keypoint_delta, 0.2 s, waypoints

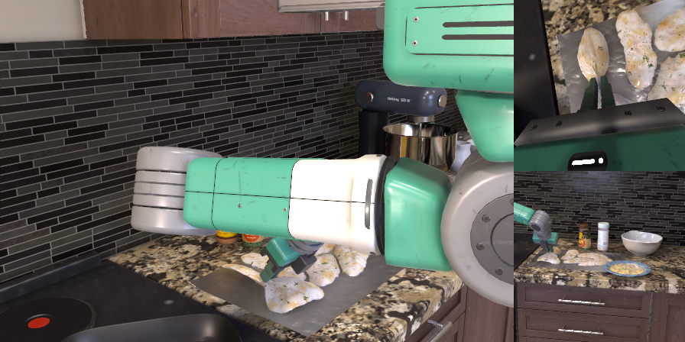R 14 463 948, -45 76 46, 71 0 70, 8. Base. Camera 502, -1 26 97, 100 2 0

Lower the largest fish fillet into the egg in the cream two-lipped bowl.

R500476500497500497503500503
